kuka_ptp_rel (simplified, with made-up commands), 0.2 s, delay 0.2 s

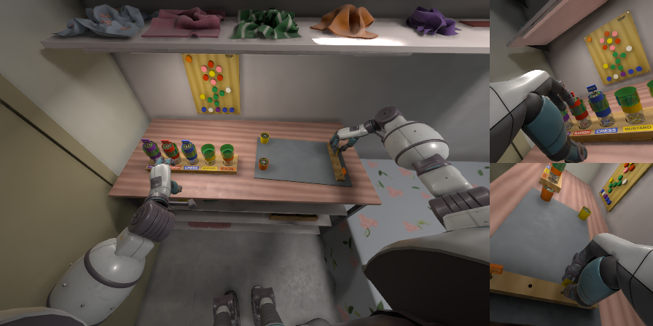R joints 38 54 -18 62 91 -77 -77, 643 -607 76, -1 0 -100, 51 86 -1, 0, tips 21 48 153, 34 69 154, 9 69 154. L joints 1 41 -26 139 -27 -67 71, 514 217 192, 56 0 -83, -80 -26 -54, 80, tips 21 -8 153, 33 -107 154, 9 -108 155. Torso joints 553. Base. Head -8 53. Camera 123 -11 745, 60 -9 -80, -15 -99 0

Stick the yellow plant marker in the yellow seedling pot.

R: PTP_REL {A1 0.32, A2 0.07, A3 0.01, A4 4.11, A5 -1.22, A6 1.04, A7 5.79}
R: GRIP(0.0)
L: PTP_REL {A1 0.03, A2 0.01, A3 0.01, A4 -0.05, A5 0.05, A6 0.02, A7 0.00}
L: GRIP(80.0)
